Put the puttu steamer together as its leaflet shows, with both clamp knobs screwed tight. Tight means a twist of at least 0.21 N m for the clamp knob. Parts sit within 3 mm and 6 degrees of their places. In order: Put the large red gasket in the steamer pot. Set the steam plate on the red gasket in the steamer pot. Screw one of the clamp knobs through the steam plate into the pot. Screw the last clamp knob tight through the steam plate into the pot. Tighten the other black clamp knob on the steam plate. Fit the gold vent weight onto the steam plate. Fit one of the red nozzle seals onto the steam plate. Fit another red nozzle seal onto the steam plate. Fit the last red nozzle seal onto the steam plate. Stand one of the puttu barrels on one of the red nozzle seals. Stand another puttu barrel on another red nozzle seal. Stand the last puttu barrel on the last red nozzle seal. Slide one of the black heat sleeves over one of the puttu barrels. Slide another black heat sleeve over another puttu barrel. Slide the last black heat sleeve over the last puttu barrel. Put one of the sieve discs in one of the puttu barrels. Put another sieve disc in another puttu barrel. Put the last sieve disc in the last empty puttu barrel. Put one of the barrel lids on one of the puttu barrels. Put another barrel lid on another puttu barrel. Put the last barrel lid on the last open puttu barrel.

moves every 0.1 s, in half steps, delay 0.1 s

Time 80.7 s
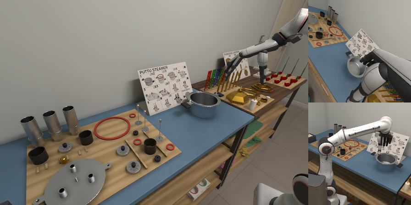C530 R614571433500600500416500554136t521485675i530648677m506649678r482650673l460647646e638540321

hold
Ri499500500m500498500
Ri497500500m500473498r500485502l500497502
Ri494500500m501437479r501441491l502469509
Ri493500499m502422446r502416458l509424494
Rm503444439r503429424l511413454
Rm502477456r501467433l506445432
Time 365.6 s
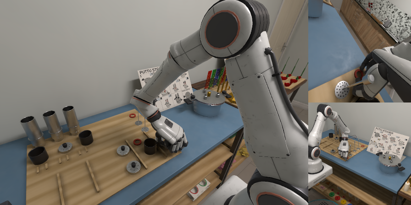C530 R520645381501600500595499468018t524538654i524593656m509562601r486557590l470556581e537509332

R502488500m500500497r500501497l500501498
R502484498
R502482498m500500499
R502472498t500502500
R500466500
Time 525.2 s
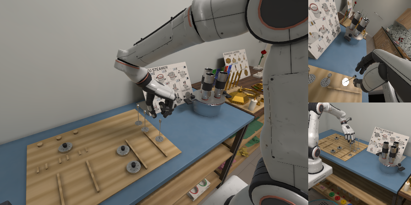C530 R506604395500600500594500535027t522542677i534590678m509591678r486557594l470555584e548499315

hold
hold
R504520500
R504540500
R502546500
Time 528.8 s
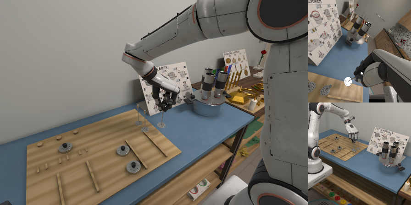C530 R511599406500600500592500539000t521557677i534571678m509573678r486558586l469557578e549499317

R543450577500488498500
R545450577502486498500
R547448577502486500500
R547448577502486500500
R549448575504486498500
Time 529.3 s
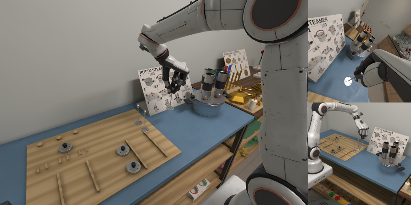C530 R523586428501600498587500550000t521557677i534571678m509573678r486558586l469557578e552500322

R551448573504484498500
R553446569504484498500
R555446569502484498500
R557446567502484498500
R559446565504486498500
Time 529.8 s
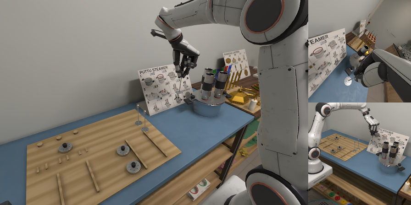C530 R537572448503600498578499562000t521557677i534571678m509573678r486558586l469557578e554502329

R561444561504486498500
R563446559504484498500
R565446557504484500500
R569444555504486500500
R571444553504486498500
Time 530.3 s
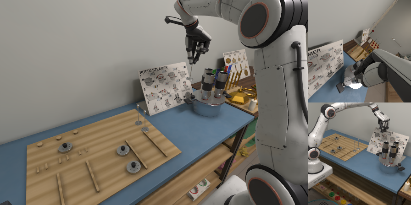C530 R554557466504600500569498573000t521557677i534571678m509573678r486558586l469557578e558505337

R571446549504486498500
R573446545502488500500
R577446543502490500500
R575454541504490500500
R566474535504492498500
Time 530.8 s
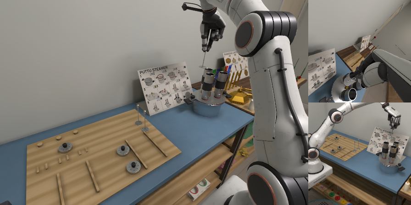C530 R575543479505600500560497580000t521557677i534571678m509573678r486558586l469557578e564513350

R558492529502494498500
R534518518
R512532506
R500522498504500500500
hold
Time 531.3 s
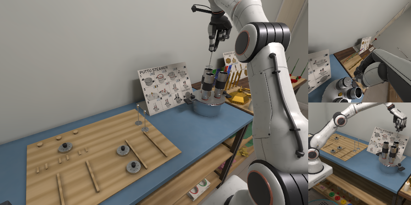C530 R585546485505600501556496583000t521557677i534571678m509573678r486558586l469557578e569519357

hold
hold
R498498496
hold
R498502494500500498500
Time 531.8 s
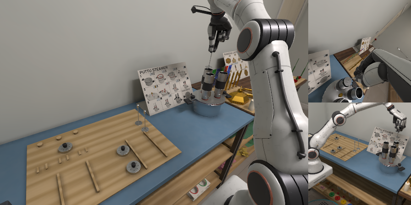C530 R585546485505600502556495582000t521557677i534571678m509573678r486558586l469557578e569517355

R496510494502500496500
R496516494502500496500
R498514494
R500522496
R500540496
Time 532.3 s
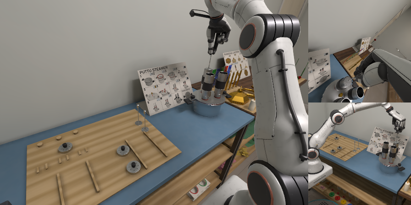C530 R585550484508600503556493582000t521557677i534571678m509573678r486558586l469557578e568515352

R500556496
R500566498
R500568498
R502558498
R502542496
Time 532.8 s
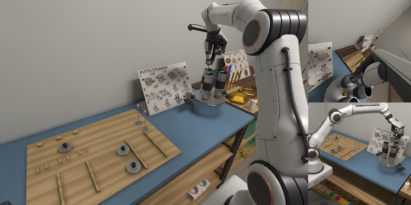C530 R584567485508600502556494583000t521557677i533571678m509573678r486558586l469557578e568512349

R500528496
R500516496
hold
R500498498
hold
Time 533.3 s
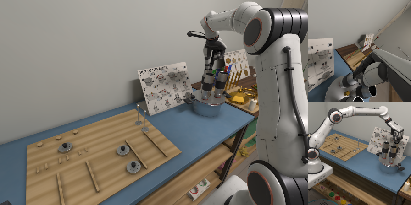C530 R585573485508600503556494582000t521557677i533571678m509573678r486558586l469557578e568512349

hold
hold
R500496496
R500494494
hold
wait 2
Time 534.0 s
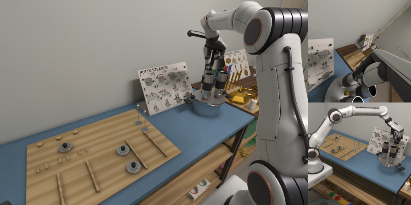C530 R585573484508600503556493582000t521557677i533571678m509573678r486558586l469557578e568511348

hold
R500498496t500501499i500501500m500501500r500500501l501499501
Rt500496500i501510502m500507500r500500503l500500502
Rt500493500i501512500m500511500r500501505l500499502
Rt500493500i501515501m500510500l500500502
Rt500494500r500500503l500500502
Rt500496500i499502499r500499502l500500502
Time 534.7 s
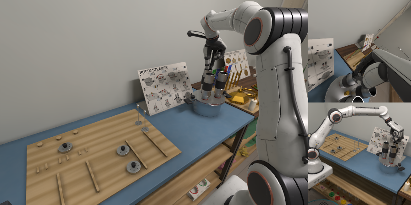C530 R585573484508600503556494582010t521551676i534582679m509582678r486559591l469556580e568511348

Rt500495501i499500499l500500502
R498496496t500494501i499501499m500502500r500499502l501500502
R492472492t500490500i500507499m500506500l501500502
R480452484t500490500i500506500m500506500l501499501
R456460465t500495500l500499501
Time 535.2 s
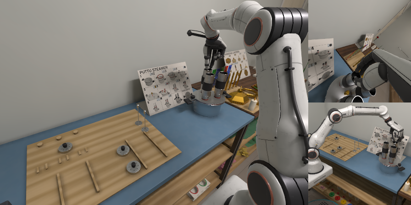C530 R584571484507600503556494582021t521545677i533587678m509586678r486557594l470556584e568511348

R431486447t500501500
R417508437498500502500
R415518435t500503500l501500500
R415524437
R417524439498500502500
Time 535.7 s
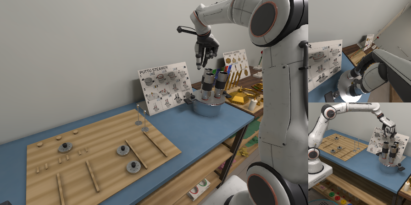C530 R566568471507600503556494582028t521541676i533591678m509591678r486557594l469555584e563504336

R417526437
R417526437496500504500
R417526437
R419526439
R417526437498498504500
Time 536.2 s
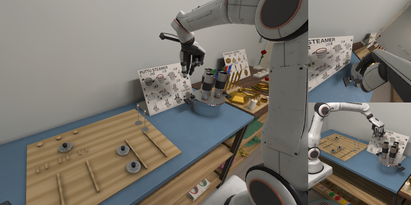C530 R543575454505600503557495582027t521542677i533591678m509591678r486557594l470556584e559500325

R419526439
R419526439496500504500
R417528439
R417528439496500504500
R417526439
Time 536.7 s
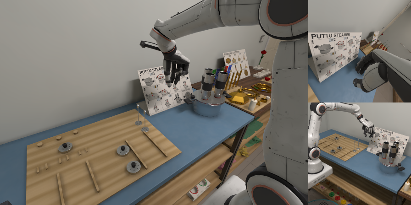C530 R520583438503600502557496582027t521542677i533591678m509591678r486557594l470556584e556499319

R417526437
R419526439498498504500
R419532441
R427536445496500502500
R437542453496500502500
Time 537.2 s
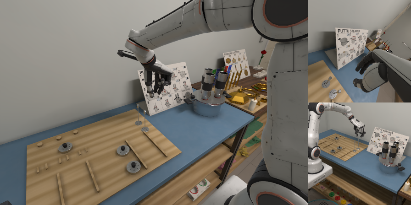C530 R498590421501600502556498583027t521542677i533591678m509591678r486557594l470556584e550499317

R454544467
R474546478
R492542490
R502524498
R502506500
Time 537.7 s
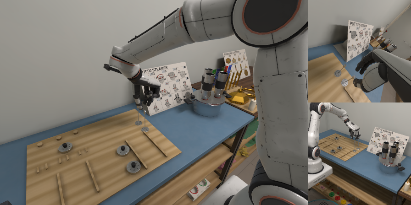C530 R486603413501600500556499583027t521542677i533591678m509591678r486557594l470556584e544501318

hold
R502498500500500502500
hold
hold
hold
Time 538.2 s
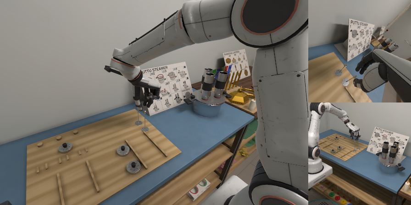C530 R486604413500600500556500583027t521542677i533591678m509591678r486557594l470556584e544501319

hold
R504498500
hold
R504498500
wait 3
R502520500
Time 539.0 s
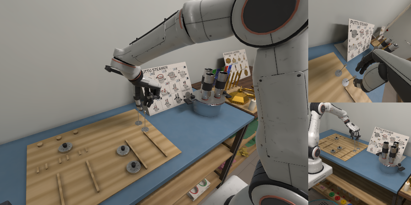C530 R486604413500600500556500583027t521542677i533591678m509591678r486557594l470556584e544501319

R502540500
R504548498
R504540498
R502530498
R502522498
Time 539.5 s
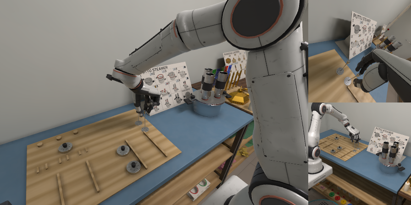C530 R487614413500600500556500583027t521542677i533591678m509591678r486557594l470556584e542503321

R502510498
hold
hold
R502498500t500503500i500498500m500497500
Rt500505500i500496500m500495500
Ri500496500
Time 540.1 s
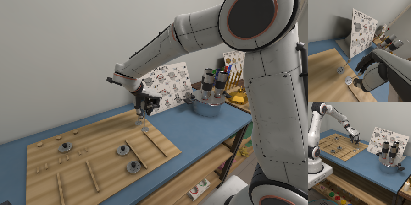C530 R486616413500600500556500583025t521544677i533590678m509589678r486557594l470556584e541503322

Rt500504500i500496500m500495500
Rt500504500i500496500m500495500
Rt500504500i500496500m500495500
Rt500504500i500496500m500495500
Rt500504500i500495500m500495500
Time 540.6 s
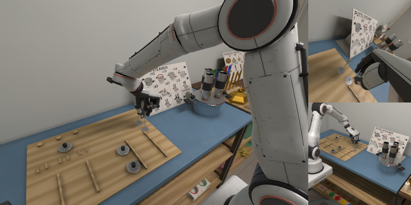C530 R486616413500600500556500583011t521550677i533583678m509581678r486557594l470556584e541503322

Rt500504500i500495500m500495500
Rt500504500i500495500m500495500
Rt500505500i500495500m500496500
Rt500505500i500495500
R502494498t500502499i500499499
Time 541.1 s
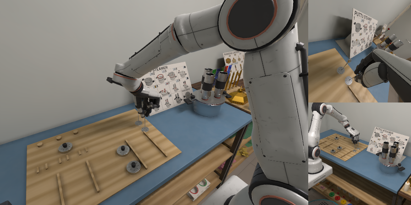C530 R486616413500600500556500583000t522556677i534576678m509574678r486557594l470556584e541503322

R502482498t500503499i500499499m500498499r500500497l500500498
R502466500r500500496l500500496
R502452500t500503499i500498500m500497499r500500496
R504452498t500503499r500500496l500501497
R504468498r500501497l500501498
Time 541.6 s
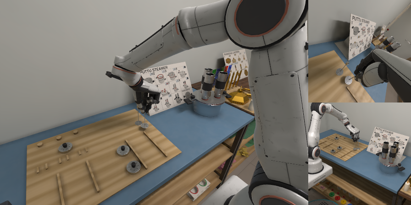C530 R486609413500600500556500583000t522558676i534575678m509573678r486557590l470556581e542502320

Rr499501497l500501498
hold
hold
R504470500r500501499
R510440504
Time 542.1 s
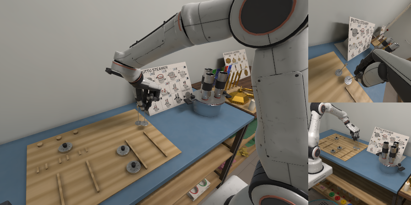C530 R487606413500600500556500583000t522558676i534574678m509573678r486558587l469557578e544502319

R522420508
R534416514
R546416521
R558420527
R566430529498500498500
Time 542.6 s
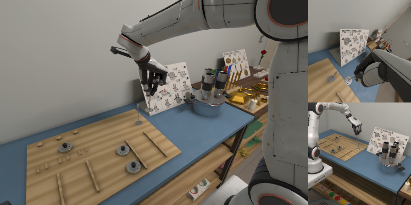C530 R495584418500600500556500583000t522558676i534574678m509573678r486559586l469557578e551499315

R572436533
R576442535
R580448535
R582454535
R582456537
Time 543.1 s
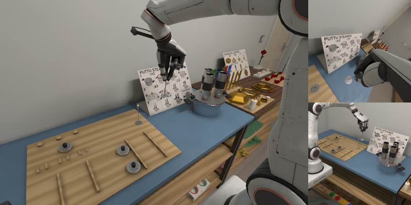C530 R515568427500600499556501583000t522558676i534574678m509573678r486559586l469557578e559497312

R582458539
R586458539500500496500
R584460539
R584460539
R586460539
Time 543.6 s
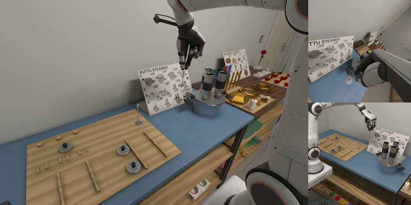C530 R538557438501600498556501583000t522558676i534574678m509573678r486559586l469557578e562496313

R584460537
R584460537
R584460537
R584460539502502498500
R584460539
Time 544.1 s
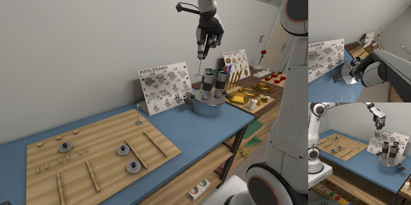C530 R562547449501600498556501583000t522558676i534574678m509573678r486559586l469557578e565497318

R584460539
R584462537502500498500
R586464539
R586470539
R584482539500500498500
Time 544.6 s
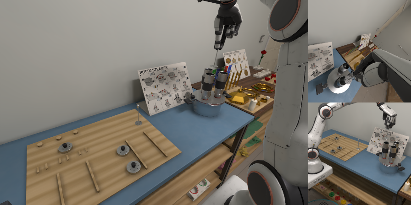C530 R585537461502600498556501583000t522558676i534574678m509573678r486559586l469557578e569502331

R582496537
R564520527
R542538517
R520544508
R506540500
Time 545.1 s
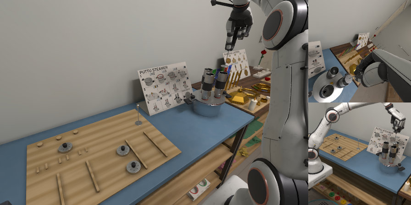C530 R603542469502600497556502583000t522558676i534574678m509573678r486559586l469557578e575508342

R500522496
hold
hold
hold
hold
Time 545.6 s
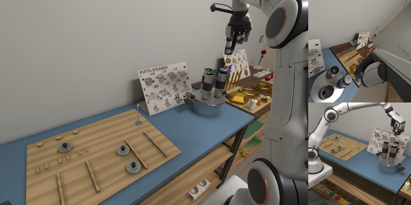C530 R603546469503600497556501583000t522558676i534574678m509573678r486559586l469557578e575506340

R496498496
R496498494
hold
R498496496
hold
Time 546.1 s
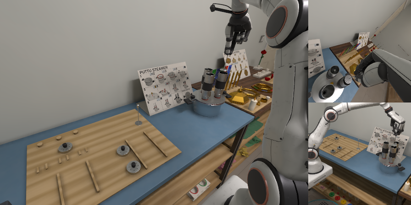C530 R603546469503600498556500583000t522558676i534574678m509573678r486559586l469557578e575506340

hold
R502508498496502500500
R504518498492502500500
R502520500
R500518498
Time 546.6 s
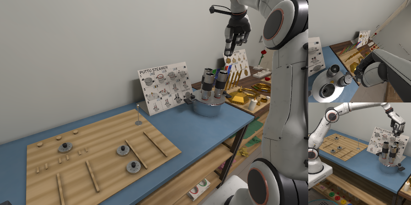C530 R603549469503600494557503582000t522558676i534574678m509573678r486559586l469557578e575507342

R500526496
R500542496
R500562496
R498572498
R498568498
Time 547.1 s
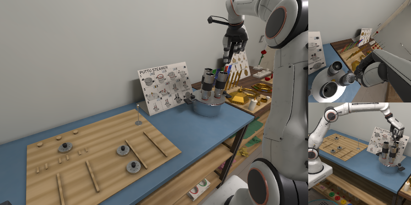C530 R603561469503600494557504582000t522558676i534574678m509573678r486559586l469557578e575506340

R498552496
R498536496
R500522496
R500510496
hold
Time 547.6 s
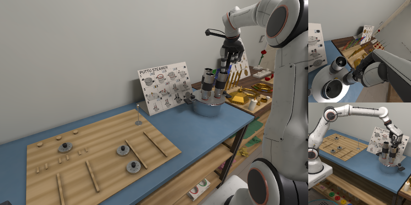C530 R603573469503600494557504582000t522558676i534574678m509573678r486559586l469557578e575506339

hold
hold
R500498498t500500499i500502500m500501500r500500501l501500501
Rt500495500i500506500m500507500r500498504l501500502
Rt500491501i501510501m500511500r500497505l500500504
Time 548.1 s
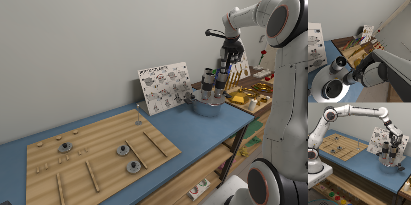C530 R603573469503600494557503582000t522558676i534575678m509573678r486558587l469557579e575506339

Ri500508500m500510500r500498505
Rr500500503
Rt499496500i500503500r500501502l501499502
hold
R498494496t499494500i500504501m500502500r500501501
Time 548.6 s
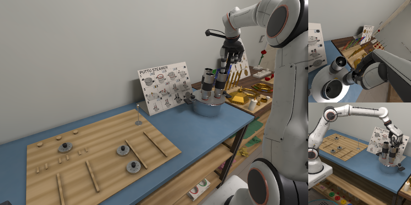C530 R603573469503600494557503582012t521551676i534583677m509584678r486557593l469556583e575506339

R496470496t500489500i500510501m500508500l500499501
R488446494t500488500i500511501m500507500
R462442484t500496500i500505500m500504500
R434456477t500501500i500499500
R414476471
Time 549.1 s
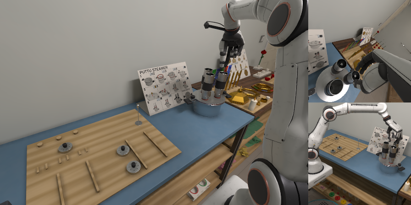C530 R597563467503600494557503582031t521540676i534593678m509591678r486557594l469555584e574505338

R406498467500498500500
R404512465
R406518465500500502500
R408524467
R408526469500500502500
